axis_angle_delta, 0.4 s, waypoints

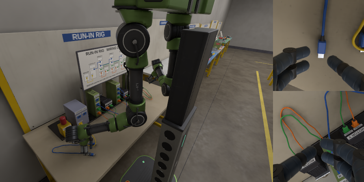R 345 -447 244, 41 8 -91, 41 88 26, 6, tips 0 -12 146, 12 11 146, -12 11 147. L 296 360 63, -10 -6 -99, 49 -87 0, 25, tips 0 21 145, 12 -21 146, -12 -20 146. Base. Camera -254 650 843, 50 -71 -50, -80 -59 5

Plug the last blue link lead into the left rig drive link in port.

right position: 0.0 0.0 0.0; gripper: 0.6; thumb: 0.0 0.0 0.0; index: 0.0 0.0 0.1; middle: 0.0 0.0 -0.1
left position: 0.4 -0.6 -3.9; rotation: 0.15 0.21 0.97 1.7; gripper: 2.5; thumb: 0.0 0.0 0.0; index: 0.0 0.0 0.0; middle: 0.0 -0.1 0.0
